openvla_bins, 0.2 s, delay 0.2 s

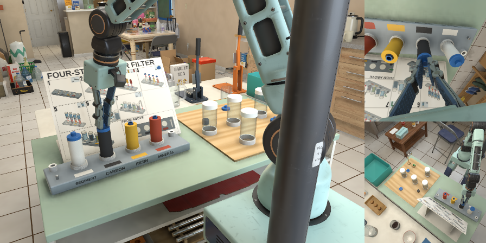R -229 -4 851, -19 83 53, -60 33 -73, 12. Base. Camera 483, -2 -92 -39

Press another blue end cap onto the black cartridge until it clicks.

128 130 129 128 128 128 0 128 128 128
